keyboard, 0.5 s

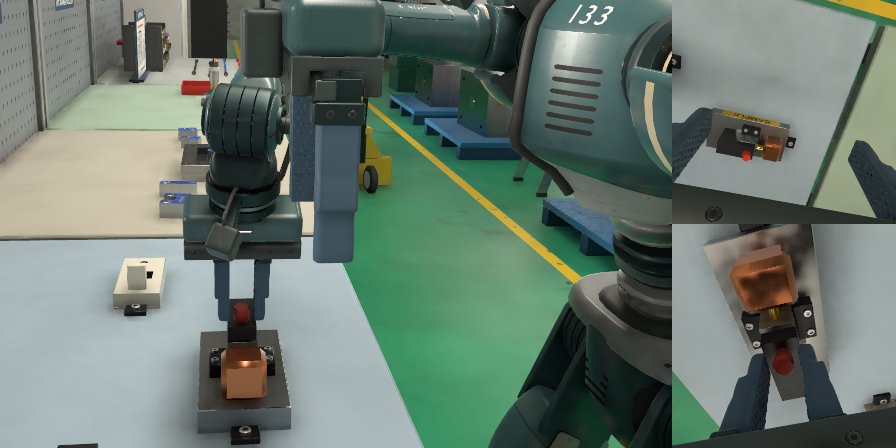R -86 324 762, -4 97 25, -99 -1 -14, 25. L -6 129 455, 0 100 0, 16 0 -99, 110. Base. Camera 423, 1 29 96, 100 -3 0

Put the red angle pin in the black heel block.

R> d19 r56 s21 z34
